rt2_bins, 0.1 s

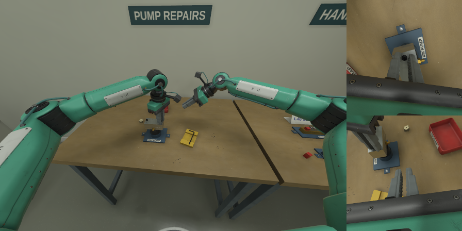R 654 -121 982, 14 74 -65, 98 -19 0, 8. L 597 11 939, 0 -1 -100, -79 61 -1, 15. Camera 142 -9 1323, 78 -7 -62, -9 -100 0

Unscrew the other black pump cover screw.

0 128 128 128 128 128 128 234 128 127 128 128 128 82 220
